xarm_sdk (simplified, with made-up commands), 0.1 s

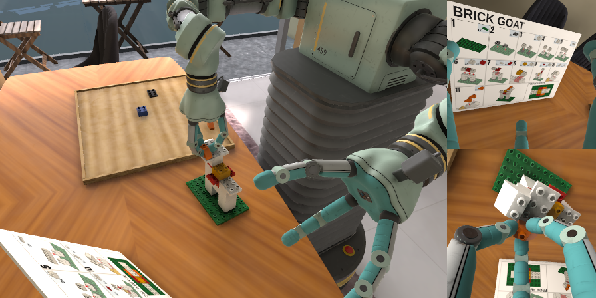R 498 50 904, 0 5 -100, -7 100 5, 12, tips 0 -13 146, 14 7 146, -12 7 147. L 539 399 1049, 92 -2 -39, 30 -57 76, 142, tips 0 82 147, 71 -41 147, -71 -41 147. Base. Camera 718 524 1345, -38 -66 -65, -88 47 4
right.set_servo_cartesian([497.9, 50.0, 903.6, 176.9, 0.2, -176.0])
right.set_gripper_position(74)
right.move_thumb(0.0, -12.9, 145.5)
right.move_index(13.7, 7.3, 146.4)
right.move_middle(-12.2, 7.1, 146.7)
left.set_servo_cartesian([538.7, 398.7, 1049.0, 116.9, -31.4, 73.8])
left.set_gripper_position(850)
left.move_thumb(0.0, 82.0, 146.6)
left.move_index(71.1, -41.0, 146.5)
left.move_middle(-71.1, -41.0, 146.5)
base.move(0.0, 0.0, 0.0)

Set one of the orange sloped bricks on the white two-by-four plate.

right.set_servo_cartesian([498.8, 48.1, 902.2, 177.0, 0.2, -176.0])
right.set_gripper_position(0)
right.move_thumb(0.0, -2.2, 140.2)
right.move_index(-5.3, 0.3, 136.4)
right.move_middle(6.8, 0.1, 135.7)
left.set_servo_cartesian([538.7, 398.5, 1049.1, 116.9, -31.4, 73.8])
base.move(0.0, 0.2, 0.0)
